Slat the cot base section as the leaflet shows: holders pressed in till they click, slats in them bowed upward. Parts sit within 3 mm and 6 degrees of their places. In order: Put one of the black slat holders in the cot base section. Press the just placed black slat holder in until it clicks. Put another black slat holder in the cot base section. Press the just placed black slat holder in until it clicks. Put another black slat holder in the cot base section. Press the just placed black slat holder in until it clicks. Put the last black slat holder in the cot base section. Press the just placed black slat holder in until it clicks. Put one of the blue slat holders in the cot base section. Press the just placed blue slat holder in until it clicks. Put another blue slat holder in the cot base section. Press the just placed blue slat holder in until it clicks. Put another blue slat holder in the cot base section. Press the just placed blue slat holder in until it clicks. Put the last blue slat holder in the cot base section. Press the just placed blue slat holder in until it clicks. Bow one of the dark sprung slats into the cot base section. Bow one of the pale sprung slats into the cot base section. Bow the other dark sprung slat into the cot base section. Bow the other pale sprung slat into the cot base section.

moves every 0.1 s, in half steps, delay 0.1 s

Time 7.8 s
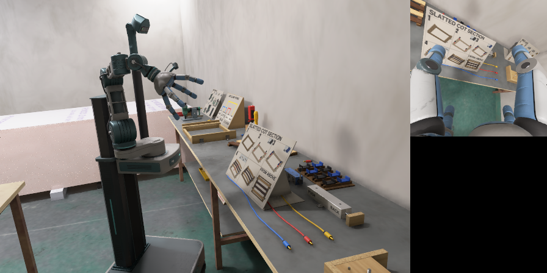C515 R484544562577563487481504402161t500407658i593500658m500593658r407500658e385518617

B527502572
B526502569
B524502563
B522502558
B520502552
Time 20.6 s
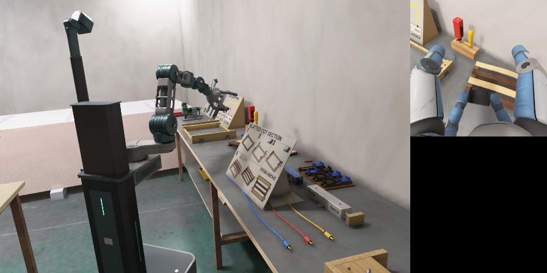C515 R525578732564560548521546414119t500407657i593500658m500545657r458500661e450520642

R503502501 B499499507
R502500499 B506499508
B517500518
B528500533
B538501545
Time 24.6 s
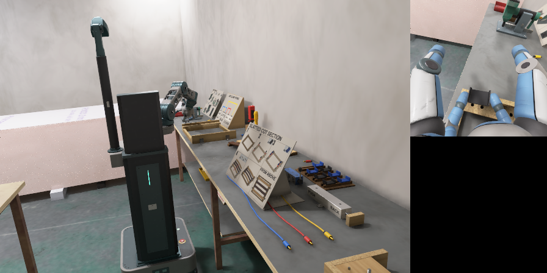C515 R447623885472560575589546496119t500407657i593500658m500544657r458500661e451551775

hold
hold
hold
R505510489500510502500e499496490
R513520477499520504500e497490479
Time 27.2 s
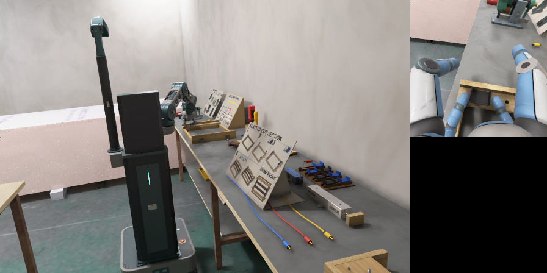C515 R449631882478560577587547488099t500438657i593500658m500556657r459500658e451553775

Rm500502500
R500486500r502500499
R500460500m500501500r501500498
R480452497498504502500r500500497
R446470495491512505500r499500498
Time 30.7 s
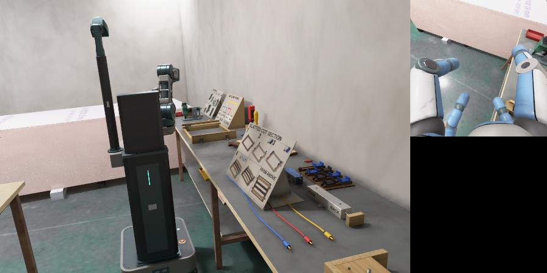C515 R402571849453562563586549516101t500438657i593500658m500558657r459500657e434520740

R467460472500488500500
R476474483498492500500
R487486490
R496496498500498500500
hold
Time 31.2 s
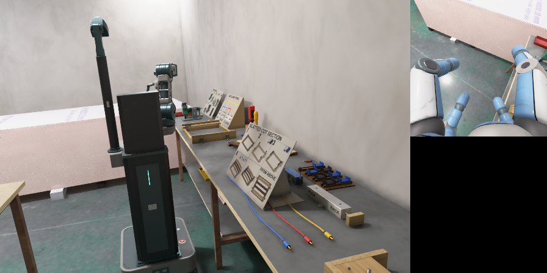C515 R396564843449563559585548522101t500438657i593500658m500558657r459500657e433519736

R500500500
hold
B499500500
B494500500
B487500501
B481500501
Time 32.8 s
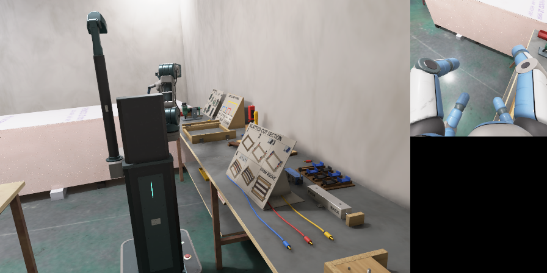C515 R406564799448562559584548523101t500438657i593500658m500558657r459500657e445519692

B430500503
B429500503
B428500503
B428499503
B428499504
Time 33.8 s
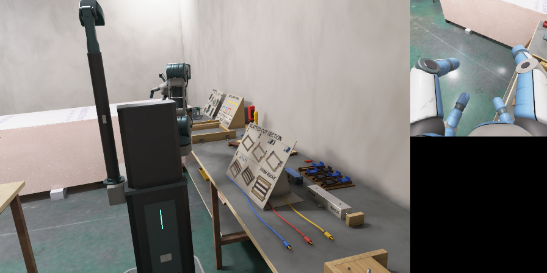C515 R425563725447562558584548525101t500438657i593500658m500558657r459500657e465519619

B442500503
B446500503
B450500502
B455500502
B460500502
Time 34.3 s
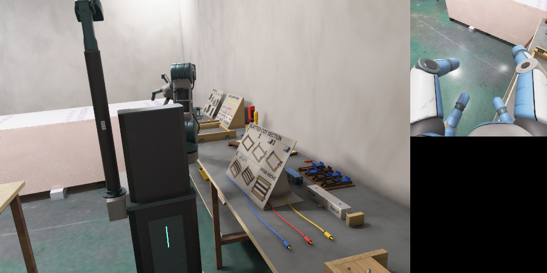C515 R432563695447562557584548526101t500438657i593500658m500558657r459500657e474519589

B466500501
B472500501
B479500501
B485500501
B491500500
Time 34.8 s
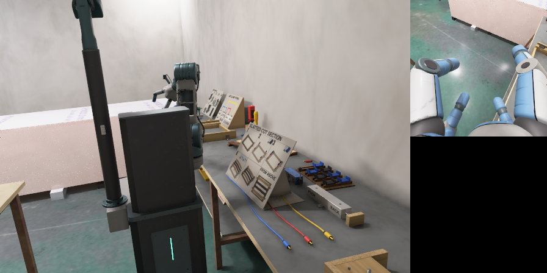C515 R437563678446562557584548526101t500438657i593500658m500558657r459500657e479519573

B496500498
B496500491
B491500480
B485500469
R505498497 B480501459
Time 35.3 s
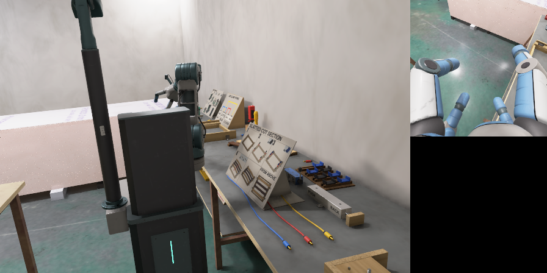C515 R442564675448562558584548524101t500438657i593500658m500558657r459500657e482519568

B475501450
B470501443
R502498498 B467502436
B464502429
B461503426
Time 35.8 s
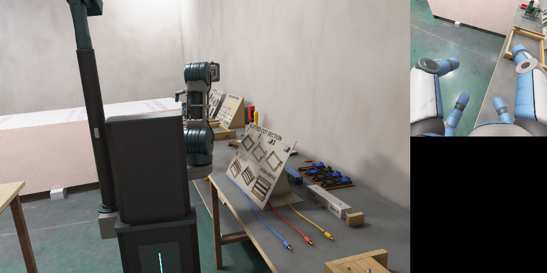C515 R476564658460562567587548507101t500438657i593500658m500558657r459500657e494519546

B460503424
R500498498 B460503422
B460503424
B460503425
B462503429
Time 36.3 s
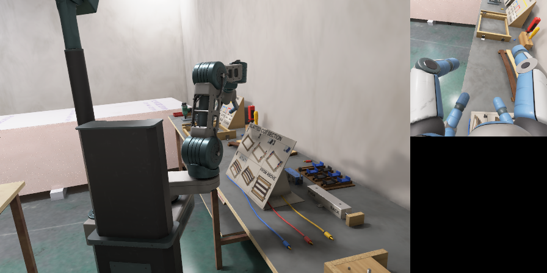C515 R520564622481562576586548482101t500438657i593500658m500558657r459500657e504519509

B465502434
B469502441
B472502447
R498500501 B477501456
B482501467
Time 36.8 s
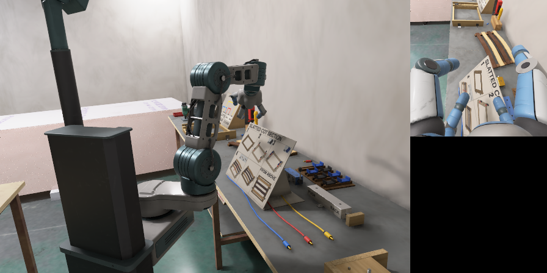C515 R546563582501562578578548461101t500438657i593500658m500558657r459500657e504519477

B488501477
R500502503 B493500486
R498500504
hold
hold
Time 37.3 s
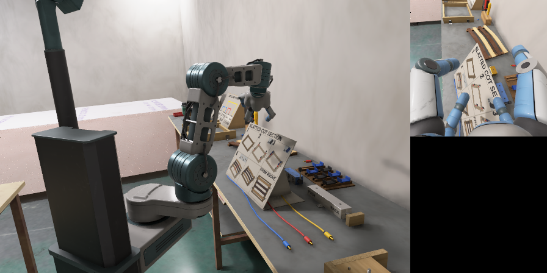C515 R552563569506562578575548455101t500438657i593500658m500558657r459500657e502519467

hold
hold
B502500495
B505500486
B509500473
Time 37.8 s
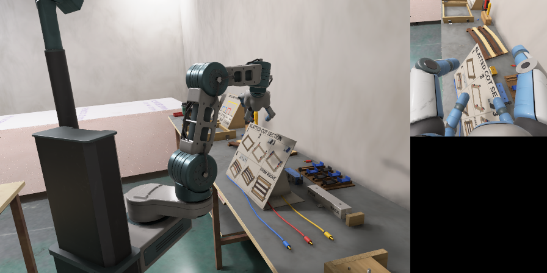C515 R552563569507562578575548455101t500438657i593500658m500558657r459500657e502519467

B513500461
R502500499 B516499451
B519499443
R503500497 B522499436
B525498430
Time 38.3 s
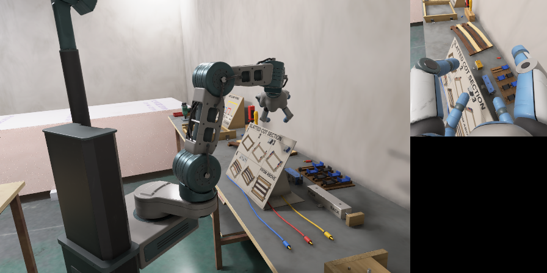C515 R572563557519562576567548444101t500438657i593500658m500558657r459500657e507519464

B526498424
R501500498 B527498422
B527498422
B527498421
B527498424
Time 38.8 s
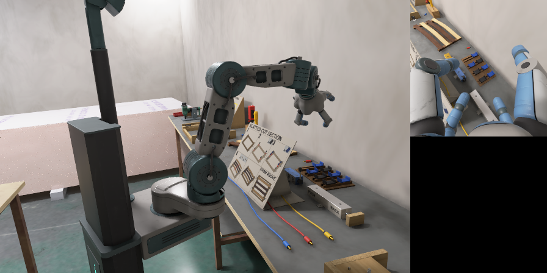C515 R603563527539562568549548428101t500438657i593500658m500558657r459500657e515519456

B525498428
B523498434
B521498441
B518499451
R500500502 B514499461
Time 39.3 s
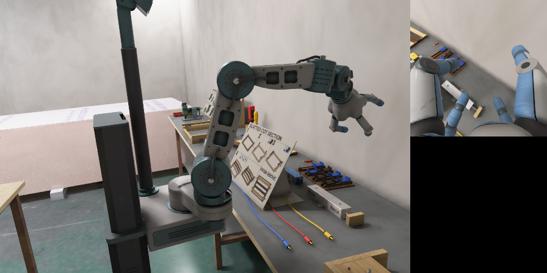C515 R624563492555562555529548417101t500438657i593500658m500558657r459500657e520519447

B511499470
B507499480
R500500502 B503499492
R500500504
hold
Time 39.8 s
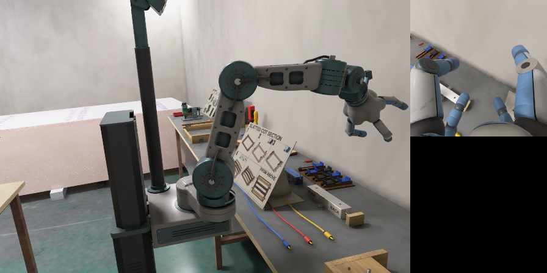C515 R630564478561562550520548415101t500438657i593500658m500558657r459500657e522519443

hold
hold
hold
R508514525500492500500 B500500500
R519530552500482500500
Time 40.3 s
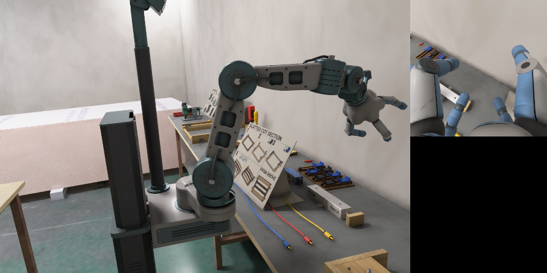C515 R630564479560562550521548415101t500438657i593500658m500558657r459500657e522519444

R528548583500472498500
R530560600500464498500
R525566609500460498500
R523568611500460498500
R515568612500460498500
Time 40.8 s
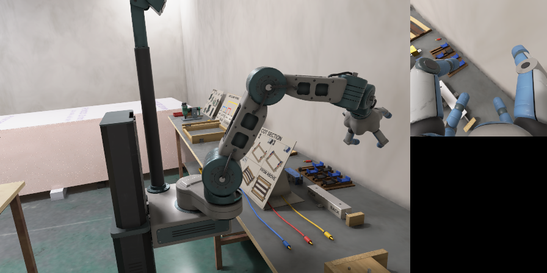C515 R636578503544562565545548425101t500438657i593500658m500558657r459500657e539524448

R509570609500460498500
R503570611500458498500e590558543
R497572610502456498500
R487574609502456498500
R481574607502458498500
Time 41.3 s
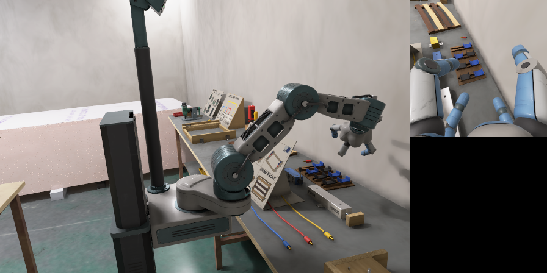C515 R636597533516561577571547448101t500438657i593500658m500558657r459500657e564538459

R473572606502458496500
R468574601502458498500
R467578591500462498500e555574568
R470582573500468498500e544574559
R480572542502482500500e527556535
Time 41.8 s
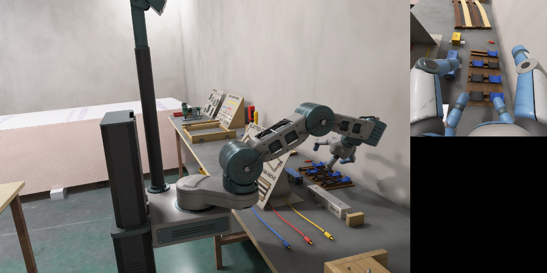C515 R627617559488561579586546478101t500438657i593500658m500558657r459500657e581555477

R490558515502494500500e511538511
R498540502e506522503
R500528498
R500514500
hold
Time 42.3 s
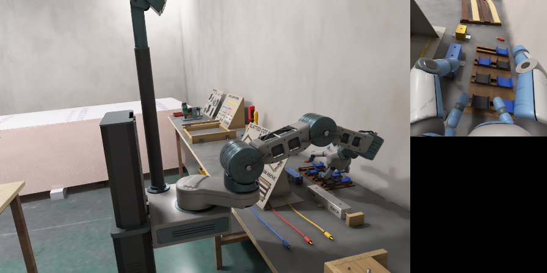C515 R625629562484560578587546483101t500438657i593500658m500558657r459500657e585565482

hold
hold
hold
R506518503
R510536505
R509542507
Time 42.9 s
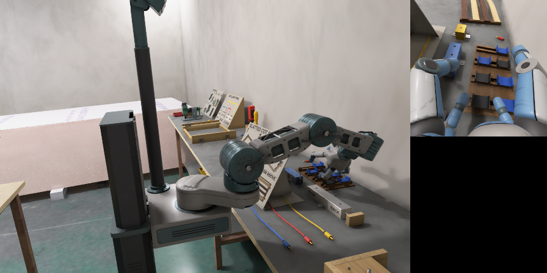C515 R625630562484560578587546483101t500438657i593500658m500558657r459500657e586566482

R504534504
R502526500
R500520500498500500500
R500512500
hold
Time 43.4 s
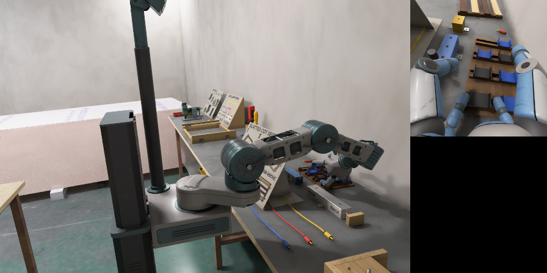C515 R627639563484560578587546483101t500438657i593500658m500558657r459500657e588571483

hold
hold
Rm500489500r508500500
hold
hold
Rm500493500r506500500
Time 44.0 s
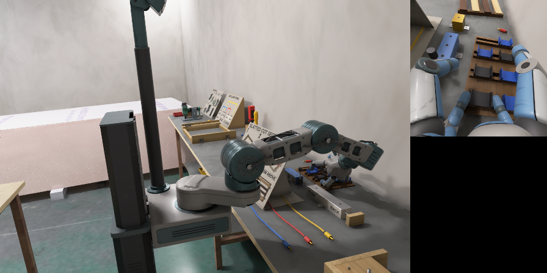C515 R627639563484561578587546482094t500438657i593500658m500551657r464500657e588572483

Rm500489500r508500500
Rm500486499r511500499
Rm500484498r512500498
Rm500482497r514500496
Rm500481496r514500495
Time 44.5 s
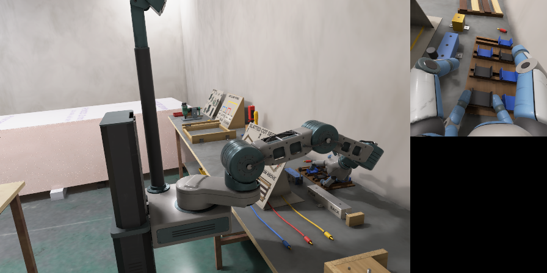C515 R627639563484561578587546482093t500438657i593500658m500550658r466500659e588572483

hold
hold
R500480500
R500456500
R500430500
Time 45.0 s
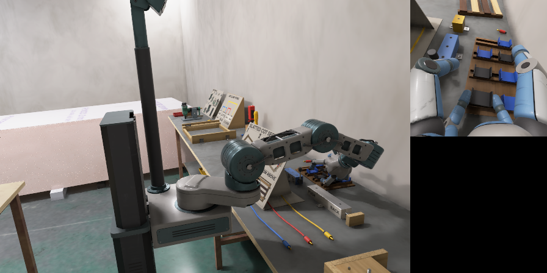C515 R627637563484561578587546482093t500438657i593500658m500550658r467500659e588571483

R502416496500502500500e491458493
R517416472500510500500e483458472
R534426441500522500500
R550444409502534500500
R553462391502540500500
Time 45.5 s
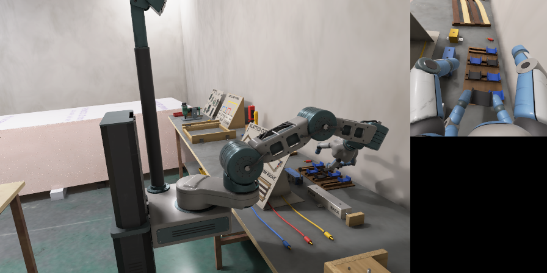C515 R632617555493561579585546473093t500438657i593500658m500550658r467500659e584559478

R551472379500544500500
R545474374500546500500
R537474371500548500500e435452427
R529476370500550500500e428452434
R519474369498552500500e421448444
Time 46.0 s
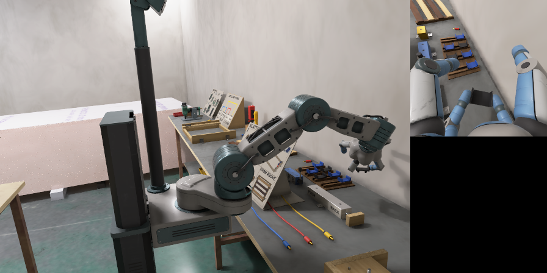C515 R645609523526560576566546441093t500438657i593500658m500550658r467500659e571546458

R511474370498554500500
R501474369500556500500
R493474369500556500500
R485474370498556500500
R479474373498558500500
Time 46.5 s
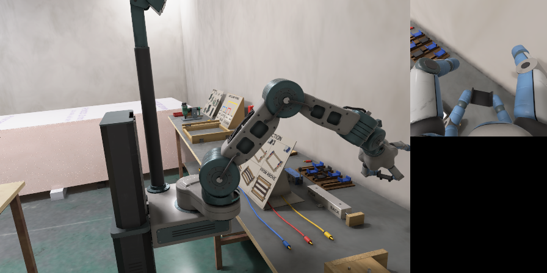C515 R647603487559560554530546416093t500438657i593500658m500550658r467500659e550533446

R470476378498560500500
R464476384498560502500
R457476387500560502500
R453476393500560500500e423476506
R448478400498560500500
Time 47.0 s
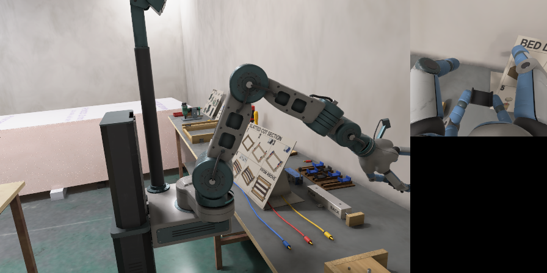C515 R639596455578560516482546413093t500438657i593500658m500550658r467500659e528521444

R443476406498560502500
R441478412500560502500
R436480417500562502500
R431480423498562502500
R431480429498560502500
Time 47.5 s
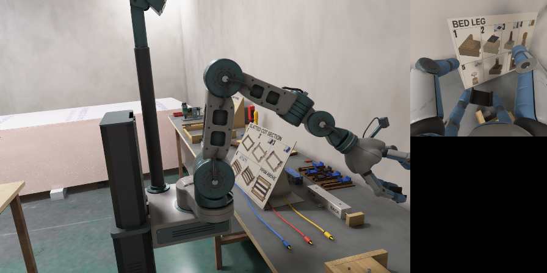C515 R622590429575560474440546435093t500438657i593500658m500550658r467500659e512517446

R428480434498560502500
R426480440500562500500
R423480446500562500500
R422480452500562502500
R420482458500562502500
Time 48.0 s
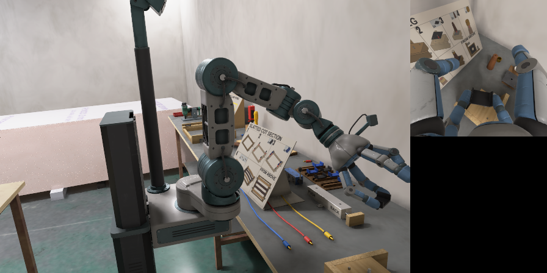C515 R601585411551560439415547475093t500438657i593500658m500550658r467500659e508516449

R419484464500562502500
R417482467500562502500
R420482472500560502500
R432486481500552504500e541504510
R445490488500542502500
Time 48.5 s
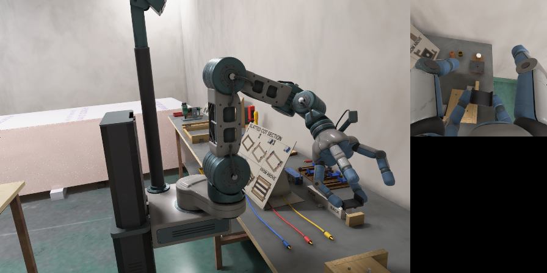C515 R579580401513561421414547522093t500438657i593500658m500550658r467500659e513516452

R460494494500530502500
R478498500500520502500
R492500501
R496500500
hold
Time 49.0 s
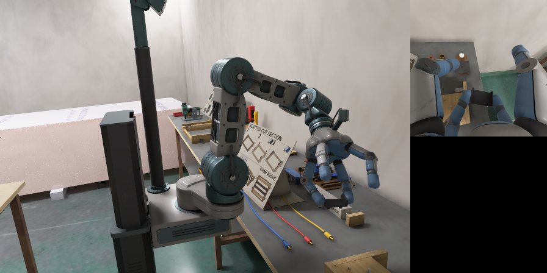C515 R571579399497561420420546538093t500438657i593500658m500550658r467500659e518517453

hold
hold
R500500500500502500500 B499500503
B496500510
B492500522
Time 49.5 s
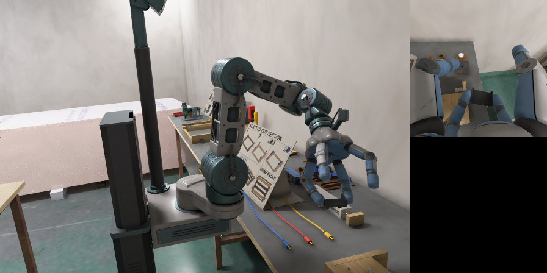C515 R571579400496561420420546538093t500438657i593500658m500550658r467500659e518517453

R500500502 B487500534
B483499545
R500500502500498500500 B480499554
B477499561
R500498500 B474498566
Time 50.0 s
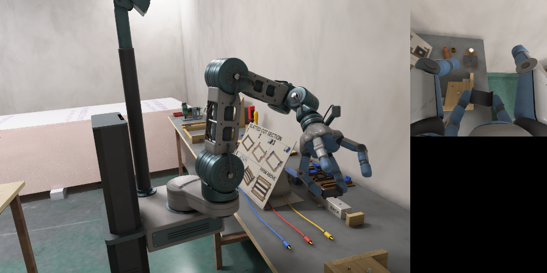C515 R574579414510561421415546525093t500438657i593500658m500550658r467500659e515517458

B472498572
B471498575
B470498576
R500500500 B470498577
B471498575
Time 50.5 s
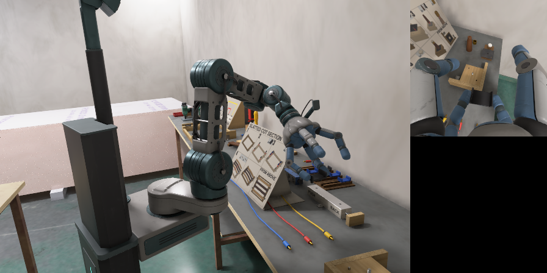C515 R574579440531561427411546500093t500438657i593500658m500550658r467500659e505517465

B472498571
B474498566
B477499559
B481499550
B484499541
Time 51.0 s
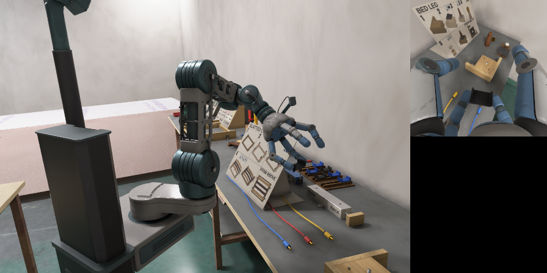C515 R568579462549560437414546477093t500438657i593500658m500550658r467500659e494517469

B488499531
R502500499 B493499519
R502502499 B497500508
R502502499 B502500507
B508500514
